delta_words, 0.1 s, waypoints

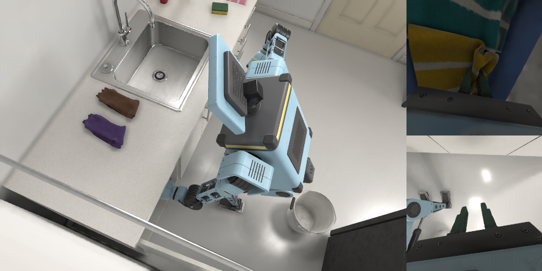R 364 1618 1024, -2 100 0, 14 0 99, 30. L -344 1621 474, -57 80 18, -74 -59 32, 13. Base. Camera 2173, 7 90 43, 100 -7 0

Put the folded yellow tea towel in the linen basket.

R left 1 tipaway 0 L left 7 up 3 away 2 tipright 1 open 13 B500500500
